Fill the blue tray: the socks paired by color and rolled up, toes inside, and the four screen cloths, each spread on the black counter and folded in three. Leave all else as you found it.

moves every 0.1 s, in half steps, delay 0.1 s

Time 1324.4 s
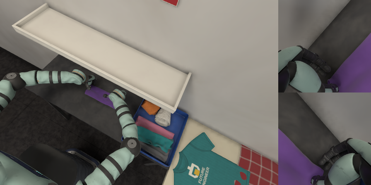C562 R497732358496599490541511591026t512520605i518559605m504559605e512671270 L445732384495599491449489415027t513481605i517441605m503441605e362670349

R497472487512472495500i500503500 L491472492510528494500
R497482490510470499500 L493482495505530493500
R498492494504468502500 L496492495502532496500
R499498496503466503500 L496498495502532496500
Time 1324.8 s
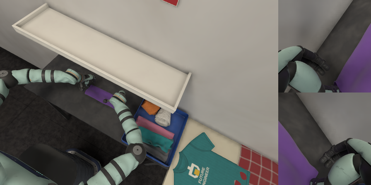C562 R497728356500600497523503597033t512517605i518562605m504562605e516670265 L443728383498600498433497426033t513483605i518438605m503438605e357669349

R500498494504466502500 L496498498499532496500
R500496494504468502500 L496496498500534497500
R498496494504468502500 L496496495502534496500
R498496494503468500500 L496496495502532496500
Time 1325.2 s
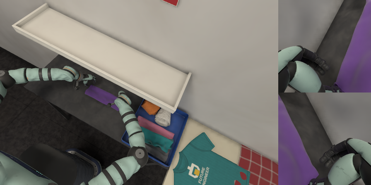C562 R497728356499600500495500600033t512517605i518562605m504563605e518672262 L443728383500600499415500448033t513484604i517438605m503438605e353670349

R499496496501468502500 L495496497500532497500
R500496494503466503500 L495496497500534497500
R499496493504466502500 L497498497500534497500
R498498494503466500500 L497496497500532497500
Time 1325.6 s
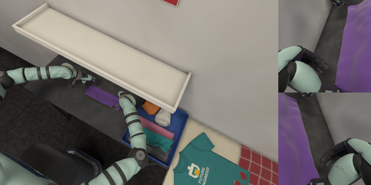C562 R497728355497600501473498596033t512517605i518562605m504563605e518673261 L442728382502600499405502468033t513484604i517438605m503438605e352672349

R499496496503466500500 L496496495500532497500
R499496496504466502500 L496498495502534496500
R499498493504468502500 L496496495502534496500i500499500
R498498494503468500500 L496496495500534497500
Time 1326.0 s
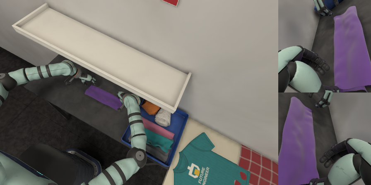C562 R497728354496600503449495586033t512517605i518562605m504563605e517676262 L442728382505600499400505493033t513484604i517438605m503438605e353675348

R500496494503468500500 L495496497500532497500
R500496494503466500500 L495498497502532496500
R498496494503466500500 L497496497502534496500
R498496494503468500500 L497496497500534497500
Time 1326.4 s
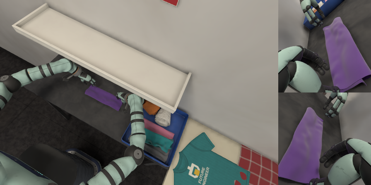C562 R497728353494600504427493568033t512517605i518562605m504563605e513679266 L441728382507600498403508521034t512484604i518437605m503438605e358679347

R499496496503470500500 L496496495500530497500
R499494496501482502500 L497496497502518499500
R497496497500494500500
hold
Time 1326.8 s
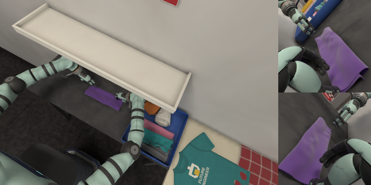C562 R496728353492600505416491554033t512517605i518562605m504563605e510679269 L441728381509600497408509539034t512484604i518437605m503438605e362679346

hold
R496500498499500498500 L505510493501500502500i500501500
R491504502497500497500m500499500 L512524490501500504500t500499500
R490506503496502495500 L515528487502500506500
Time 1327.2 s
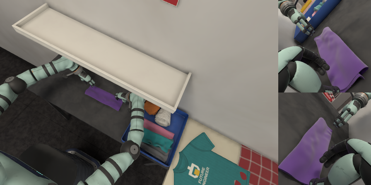C562 R496728353493600504416492553033t512517605i518562605m504563605e509679270 L442730381507600497408508539034t513484604i518437605m503438605e365680346

R490504503498502494500t500501500i500499500 L516526484502500506500
R488502502498500494500 L514526486502500506500i500501500m500501500
R488502502 L512524487504498505500
R493502501499500498500 L508514491
